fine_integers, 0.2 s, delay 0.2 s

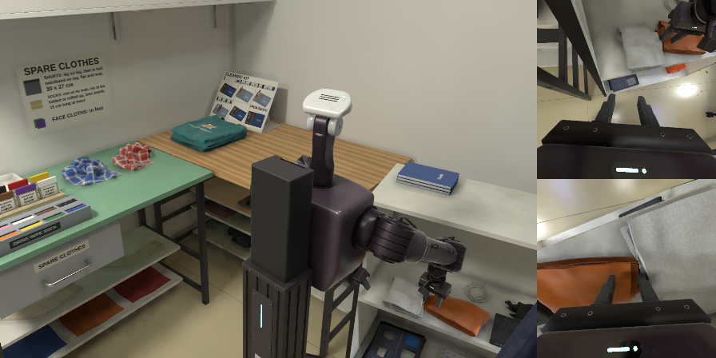R 624 -178 463, 24 3 -97, 0 100 3, 40. L 386 11 573, 54 -16 -82, -12 -99 11, 39. Base. Camera -848 -666 1661, 65 62 -43, 70 -72 2
62387,-17785,46333,93,28959,483,3969,38618,1050,57314,28665,-1271,8676,3926,0,0,0

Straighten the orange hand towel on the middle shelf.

62504,-17856,45489,91,28952,495,3169,38624,1048,57319,28663,-1271,8678,3926,6,0,1
